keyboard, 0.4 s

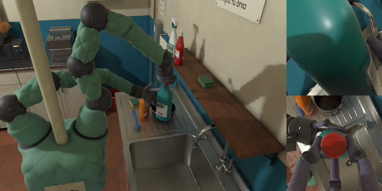R 123 600 1020, 12 83 55, 94 -28 21, 40. L 144 729 1031, 85 0 -52, -52 0 -85, 102. Camera 1970, 0 55 83, 100 0 0

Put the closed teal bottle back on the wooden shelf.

R> d27 r2 s17 x20
